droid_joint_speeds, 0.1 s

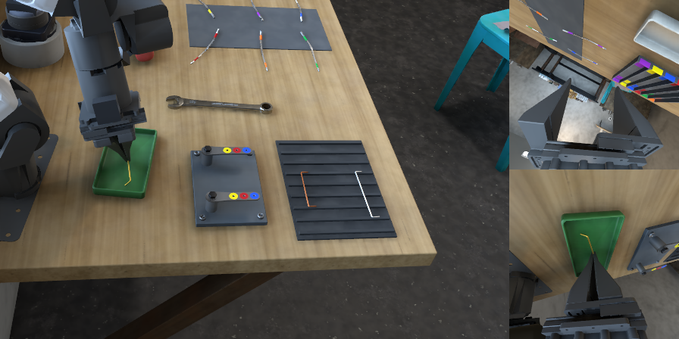R joints 31 -34 151 59 112 107, 201 -245 20, 25 -28 -93, 95 25 18, 0. L joints -15 -41 141 36 73 9, 297 306 121, 72 -11 -68, -16 94 -31, 75. Camera 327 -834 600, 7 71 -70, 99 2 12

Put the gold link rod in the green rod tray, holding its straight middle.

[0.00, 0.00, 0.00, 0.00, 0.00, 0.00, 1.00, 0.00, 0.00, 0.00, 0.00, 0.00, 0.00, 0.00]
